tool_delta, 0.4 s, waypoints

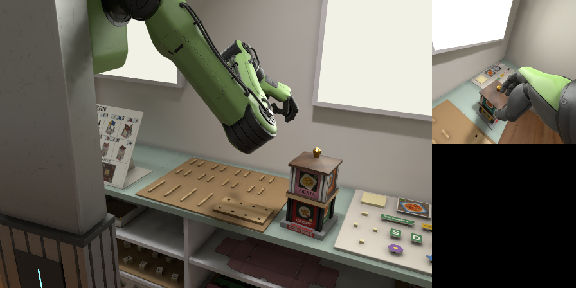R 184 326 1104, 13 95 29, 97 -6 -24, 40, tips 15 19 124, 24 74 125, 6 75 125, -10 40 66. Base. Camera 685, 0 35 94, 100 -1 0

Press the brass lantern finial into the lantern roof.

done
